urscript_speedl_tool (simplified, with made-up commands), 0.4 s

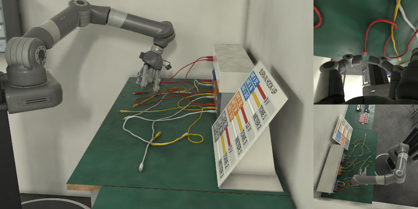R -74 524 1642, -41 89 -22, 32 -9 -94, 15, tips 0 -20 158, 30 125 157, 0 18 160, -30 123 158. Base. Camera 560, 0 35 94, 100 0 0

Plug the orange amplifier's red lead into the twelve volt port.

speedl(in_tool([0.017, 0.000, 0.046, 0.00, 0.00, 0.00]), a=5)
rq_move(230)
set_thumb([0.000, 0.000, 0.000])
set_index([0.000, 0.000, 0.000])
set_middle([0.000, 0.000, 0.000])
set_ring([0.000, 0.000, 0.000])
set_base([0.000, 0.000, 0.000])
